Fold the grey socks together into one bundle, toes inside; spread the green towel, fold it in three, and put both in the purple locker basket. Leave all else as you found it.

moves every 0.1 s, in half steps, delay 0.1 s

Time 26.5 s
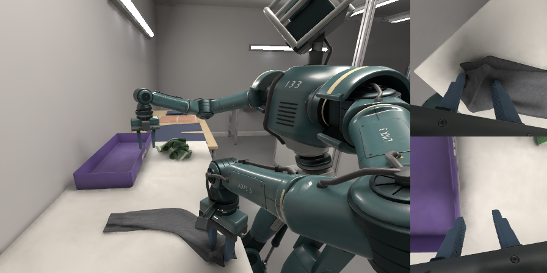C517 R435576450500600500594500533042e496541489 L507606347499600500431499572036e541529282

L502506496499500498490
L503506498499500498490
L503508498499500498490
L503508498498500497490
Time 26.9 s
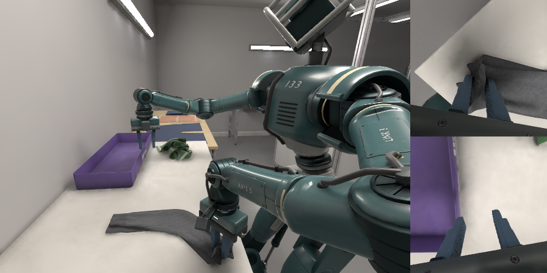C517 R435576450500600500594500533042e496541489 L507606347499600500431499572017e541529282

L505506497498500497496
hold
hold
L500498500501498497495
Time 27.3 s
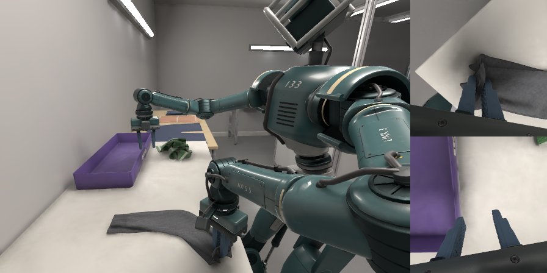C517 R435576450500600500594500533042e496541489 L507606347499600500431500572011e541529282

L496484505501498497495
L487464513
L481444522
L471436529500496500500
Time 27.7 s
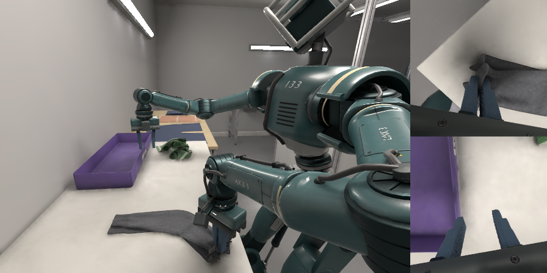C517 R435576449500600500594500533042e496541489 L506601349500600500430500572005e538527284

L461438539500488500490
L451446545500480500500e445474540
L443458551500474500500e440478548
L442474549500474500500
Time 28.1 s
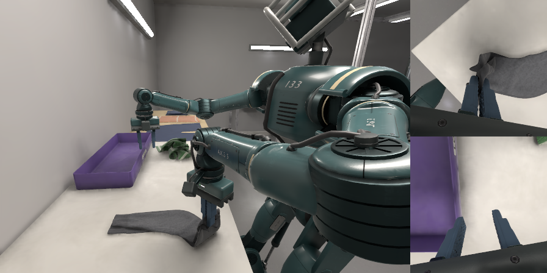C517 R435576449500600500594500533042e496541489 L497588357500600500423500564005e527522291

L446492541500476500500
L449508532498476501500
L451522524500478500500
L453530520501482502500
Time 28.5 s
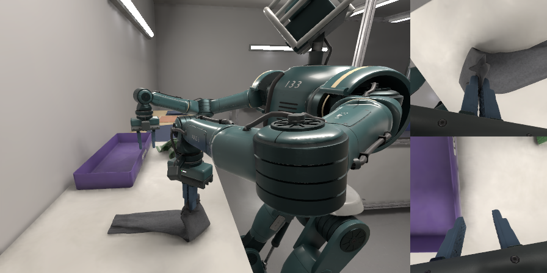C517 R435576449500600500594500533042e496541489 L485587366501600499413501549005e519524300

L455536516501484502500
L456538513499484503500
L457538512498484501500
L462534511500484500500
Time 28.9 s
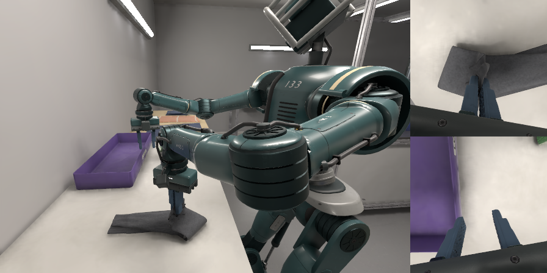C517 R435576449500600500594500533042e496541489 L477594369500600500408500539005e515527305

L468528510501488502500
L478520507501492502540
L489508502500496500540
L497502502500498500539
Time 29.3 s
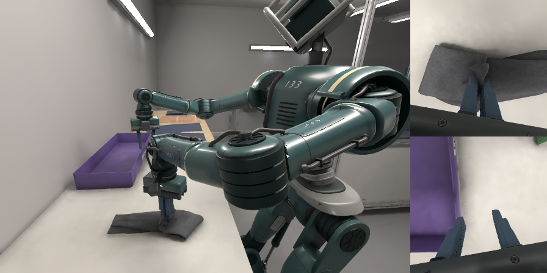C517 R435576449500600500594500533042e496541489 L470600371500600500405500530016e513531311

L500500500
hold
hold
hold
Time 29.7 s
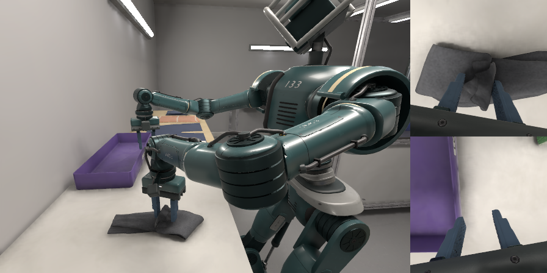C517 R435576449500600500594500533042e496541489 L469600371500600500405500530050e513531311

hold
L500490500
L500472500
L512456497500506500500e502474489
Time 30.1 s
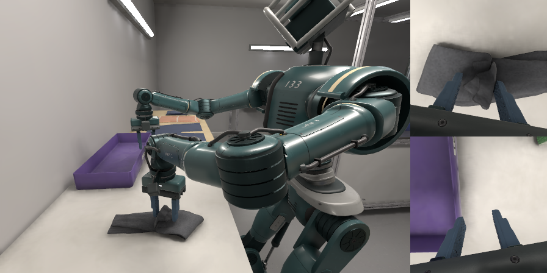C517 R435576449500600500594500533042e496541489 L469598371500600500405500530050e513530310

L535450491500514500500e513470472
L554458483500522500500e522474461
L564474481500528500500e527480458
L560486481500526500500e528492462
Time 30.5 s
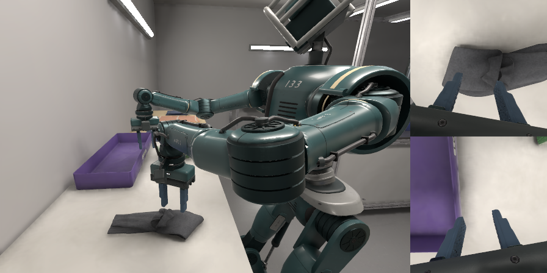C517 R435576449500600500594500533042e496541489 L478589368500600500409500541050e515525305

L548492485499520498500e523498470
L529494490499512498500e512494485
L512498497e504496495
hold
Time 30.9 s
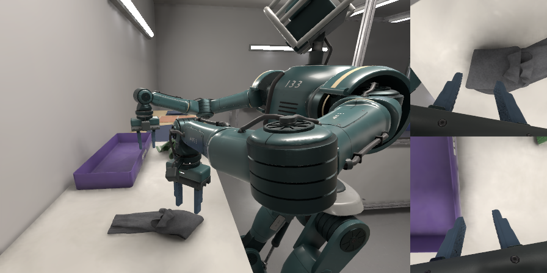C517 R435577449500600500594500533042e496541489 L487588366500600499415500553050e520523299

hold
hold
L501516502
L501532502
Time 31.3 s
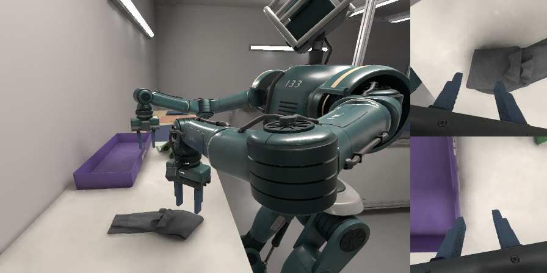C517 R435576449500600500594500533042e496540489 L486589366500600499415500553050e520524299

L501542502
L501546502
L503550501
L501548502
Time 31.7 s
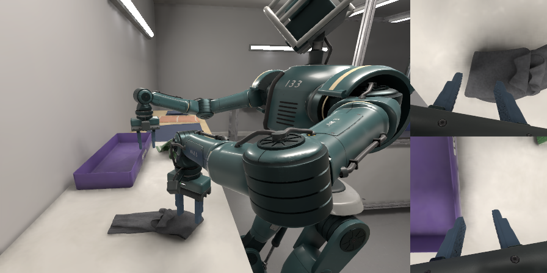C517 R435576449500600500594500533042e496541489 L487597366500600499415500553050e520528300

L501542502
L501534502
L500518500
hold
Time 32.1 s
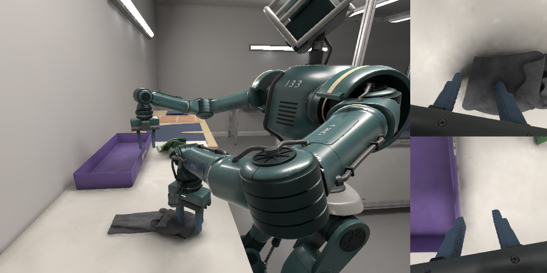C517 R435576449500600500594500533042e496540489 L487605366499600500415500553050e520532301

L502508499500500500463
hold
hold
L503506498
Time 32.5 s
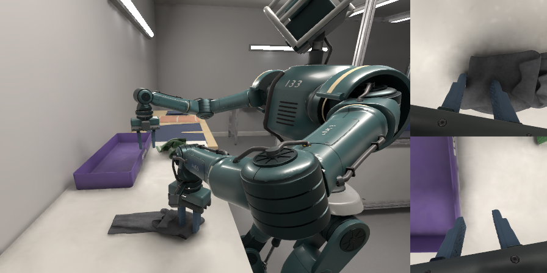C517 R435576450500600500594500533042e496541489 L487605367498600500415498553028e520533301

hold
hold
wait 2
L503504498499500496493
L497492499499500496493
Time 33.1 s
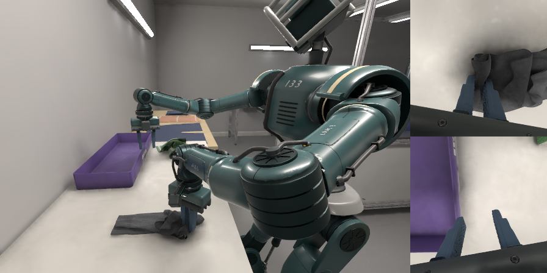C517 R435576450500600500594500533042e496541489 L487605367499600500415499553013e520533301

L489474502499500498495e490480507
L480452506500498500500
L472438509500496500500
L457440512500488500500
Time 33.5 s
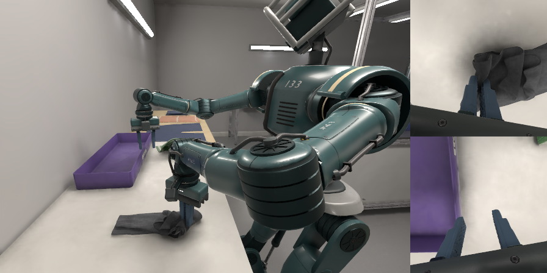C517 R435576449500600500594500533042e496541489 L484598367500600500414500552006e518528302

L444450514500480500500
L439466513500474500500
L440478511500472500500
L441486509500470500500
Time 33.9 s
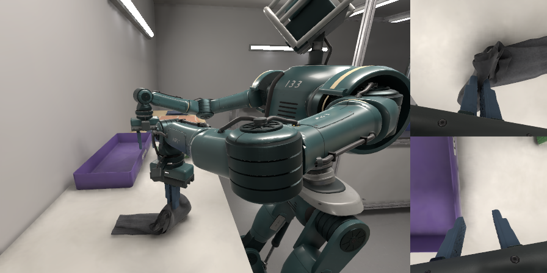C517 R435576449500600500594500533042e496541489 L472588370500600500408500538006e513525308

L442492508499472498500
L445500504498474497500
L450506500499478496500e481498537
L454514497501480494500
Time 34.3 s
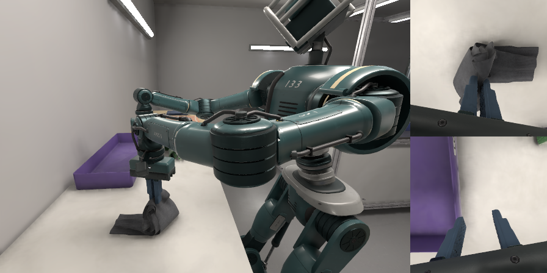C517 R435576449500600500594500533042e496541489 L461587371502600500402502521006e510525315

L455518494500480493500
L457522493500482490500
L454524493500482490500
L454526493500482490500
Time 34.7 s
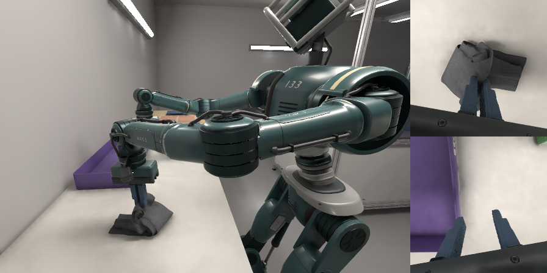C517 R435576449500600500594500533042e496541489 L452591370508600501401508507006e506527324

L456526491500484490500
L462522490500486493500
L471518493499488496540
L485510496499492498540
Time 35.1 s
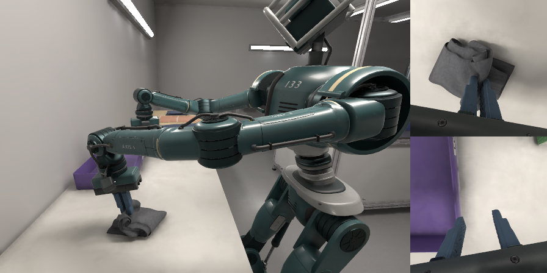C517 R435576449500600500594500533042e496541489 L442596369516599503402516494006e502531342

L493502497499498498540
L498500497500500500539
hold
hold
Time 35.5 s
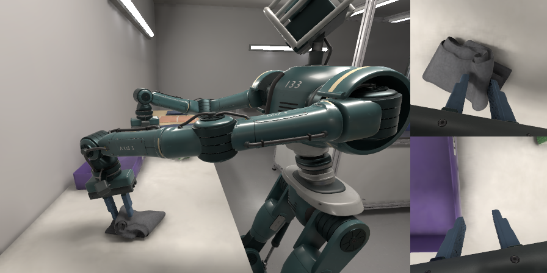C517 R435576449500600500594500533042e496541489 L441597368517598503402517492035e502531345

hold
hold
L500496500
L500480500498500504500
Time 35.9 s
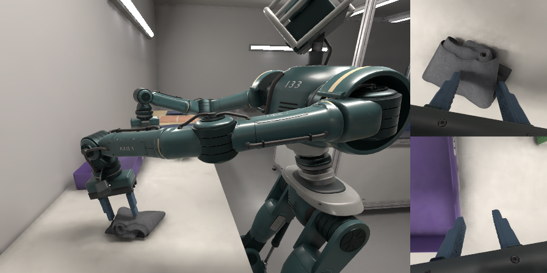C517 R435576449500600500594500533042e496541489 L441597368517599503402517492056e502531344

L499460503498502508496
L506444513498508511500
L514440524499516513500e502460453
L522456540501526509500
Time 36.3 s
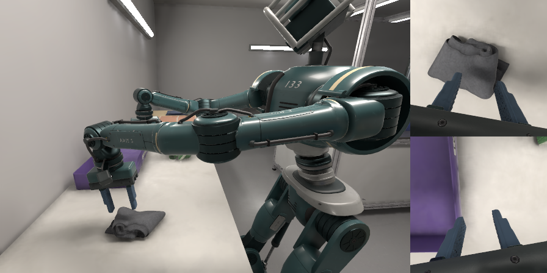C517 R435576449500600500594500533042e496541489 L441588370510599501401510496052e503525334

L529478550502534503500
L529490558501538502500
L529492558501538502500
L528492556501538502500
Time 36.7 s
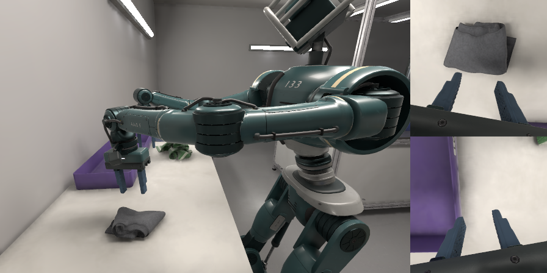C517 R435576449500600500594500533042e496541489 L446583379507600500402507517052e503523334

L530492555501538502500
L531492556503538501500
L530492555503538501500
L528492556501538502500
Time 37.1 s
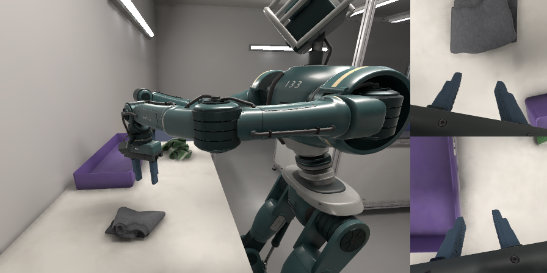C517 R435576449500600500594500533042e496541489 L453581391505600499411505544052e502522337

L529492558501538502500
L529492558501538502500e497490528
L528492556501538502500
L528492556501538502500
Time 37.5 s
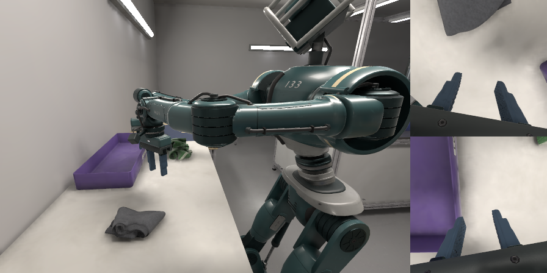C517 R435577449500600500594500533042e496541489 L460580405504600499429503571052e501521345

L529492558501538502500
L531492556501538502500
L530492555501538502500
L528492556501536502500
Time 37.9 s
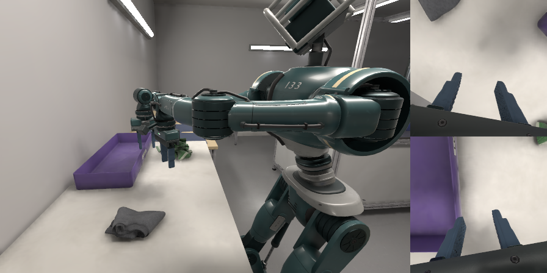C517 R435576449500600500594500533042e496541489 L466578417502600499452502588052e501520353

L528492556501536502500
L526492553501536502500
L524492546503532501500e503490537
L520494537503524501500
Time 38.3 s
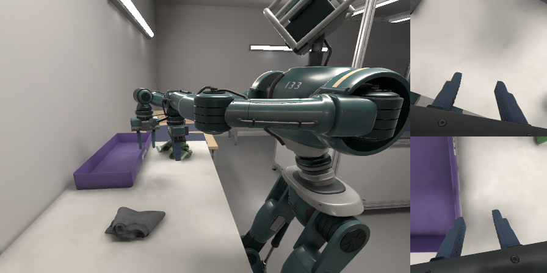C517 R435576449500600500594500533042e496541489 L472576429501600499477501597052e502519361

L515496526501516502500
L506500513500508500500
L501498504
L500500500500500500500
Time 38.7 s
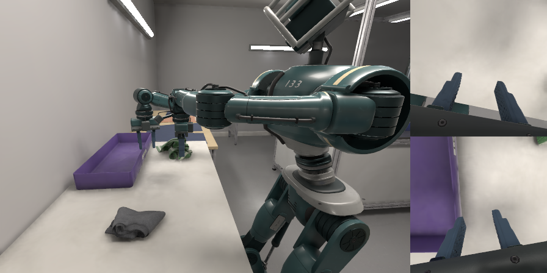C517 R435577450500600500594500533042e496541489 L475575433500600500488500599052e503519364

hold
hold
B500498500
B500495500
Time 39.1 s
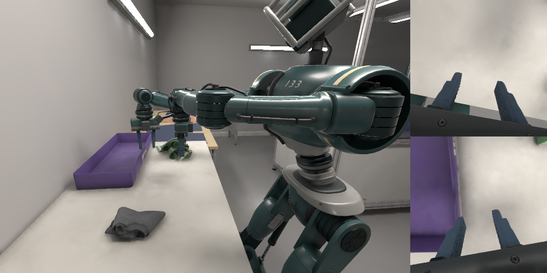C517 R435576449500600500594500533042e496541489 L475575434500600500488500599052e503519364

B500491500
B499487500
B499483500
B500479500
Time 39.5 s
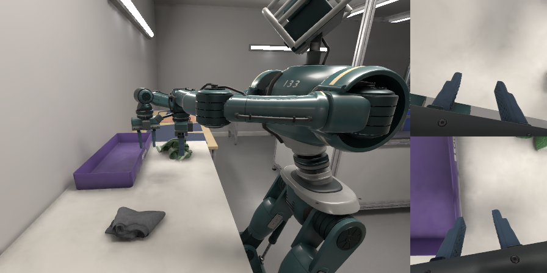C517 R435576454500600500594500533042e496541495 L474575438500600500488500599052e502519369

B500476500
L498500501 B500473500
B500471500
B500468500
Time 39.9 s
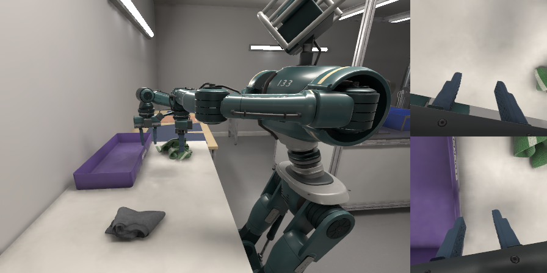C517 R434576464500600500594500533042e494541506 L473575448500600500488500599052e501519380

B500466500
B500464500
B499463500
B499462500
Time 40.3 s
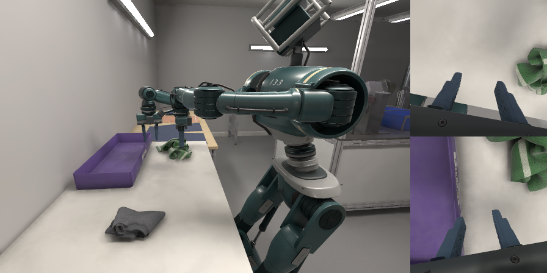C517 R432576479500600500594500533042e493541521 L471575463500600500488500599052e499519395

B500461500
B500461500
B500461500
B500462500
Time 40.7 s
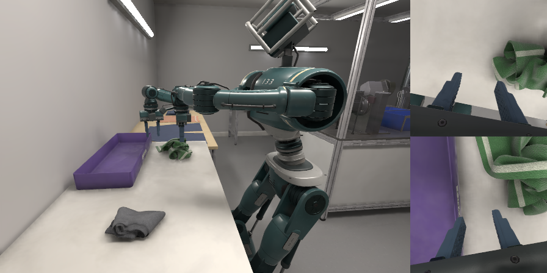C517 R430577496500600500594500533042e491541538 L470575480500600500488500599052e497519412

B500463500
B499464500
B499466500
B500468501
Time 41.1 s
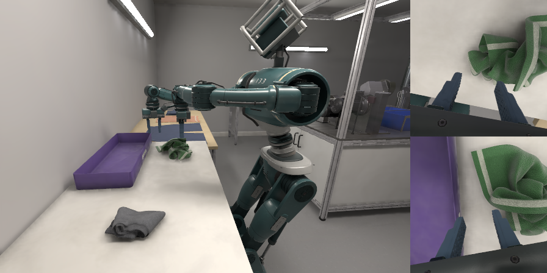C517 R429576512500600500594500533042e489541554 L468575496500600500488500599052e496519428

B500471500
B500474500
B500477500
B500479500
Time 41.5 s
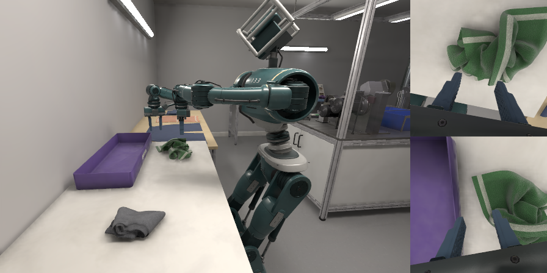C517 R427576524500600500594500533042e488541565 L467575508500600499488501599052e494519439

B500483500
B500487500
B500491500
B499494500
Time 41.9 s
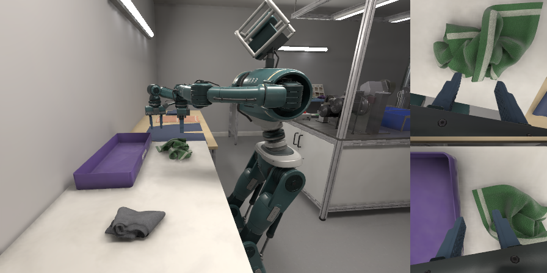C517 R426576531500600500594500533042e487541571 L466575515500600499488501599052e494519445

hold
hold
hold
hold
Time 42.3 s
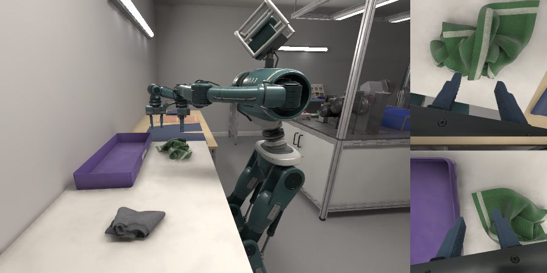C517 R427576532500600500594500533042e488541572 L466575516500600500488500599052e494519446

hold
R500516500 L502506499
R501536497 L501514497
R501558497 L501524497
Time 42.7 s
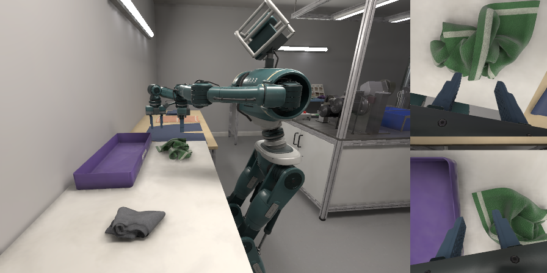C517 R426577532500600500594500533042e488541572 L466576516500600500488500599052e494519446

R501570494 L502530496
R501576494 L504532495
R501576494 L504532495
R501568497 L502530496
